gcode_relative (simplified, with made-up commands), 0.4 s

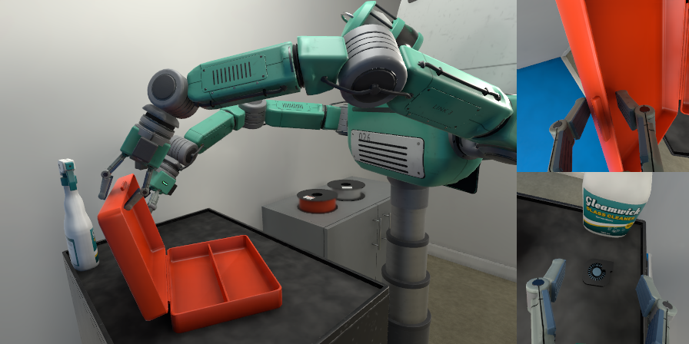R 791 -144 1052, 65 25 -71, 36 -93 0, 85. L 791 129 1178, 57 0 -82, -82 0 -57, 35. Base. Camera 700 733 1340, -28 -93 -23, -95 30 -6

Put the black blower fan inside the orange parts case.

T1 G91 G1 X2.0 Y1.5 Z-3.8 A0.2 B0.1 C0.0 S81.7
T2 G91 G1 X0.0 Y-0.4 Z-0.1 A0.0 B0.0 C0.0 S34.6
